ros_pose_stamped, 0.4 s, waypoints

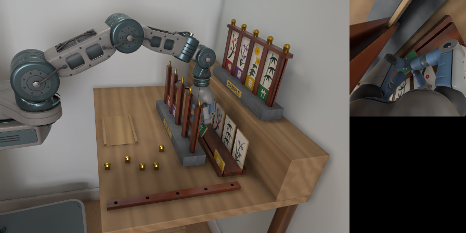R 698 -104 58, 5 -8 -100, 99 -12 6, 0, tips 0 1 150, 21 0 125, 0 19 161, -21 0 125. Base. Camera 250 -878 595, 35 79 -50, 93 -36 9
pose: {position: {x: 0.6981, y: -0.1043, z: 0.0578}, orientation: {x: 0.748, y: 0.662, z: -0.006, w: 0.047}}
gripper: {position: 0.0000}
thumb: {thumb_x: 0.0000, thumb_y: 0.0013, thumb_z: 0.1504}
index: {index_x: 0.0213, index_y: 0.0000, index_z: 0.1249}
middle: {middle_x: 0.0000, middle_y: 0.0189, middle_z: 0.1615}
ring: {ring_x: -0.0209, ring_y: 0.0000, ring_z: 0.1248}
base: {forward: 0.0000, left: 0.0000, turn_left: 0.000}

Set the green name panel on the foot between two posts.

pose: {position: {x: 0.6944, y: -0.1088, z: 0.1319}, orientation: {x: 0.746, y: 0.664, z: 0.001, w: 0.052}}
gripper: {position: 0.0002}
thumb: {thumb_x: 0.0000, thumb_y: 0.0040, thumb_z: 0.1487}
index: {index_x: 0.0215, index_y: 0.0000, index_z: 0.1250}
middle: {middle_x: 0.0000, middle_y: 0.0111, middle_z: 0.1585}
ring: {ring_x: -0.0208, ring_y: 0.0000, ring_z: 0.1249}
